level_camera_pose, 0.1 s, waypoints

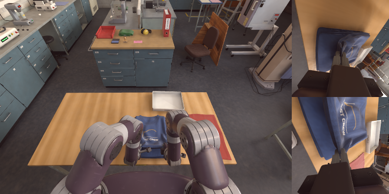R 132 928 367, -7 79 61, 0 -61 79, 7. L -47 927 368, 15 78 60, -7 -60 80, 7. Base. Head 0 48. Camera 1852, 0 74 67, 100 0 0
R533732342493579561500439579007 L488732342515578560493440580007 B500500500 E500500

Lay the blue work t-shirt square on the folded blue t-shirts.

R533738338493578562499437578005 L488738338513578561493439579005 B500499500 E501500
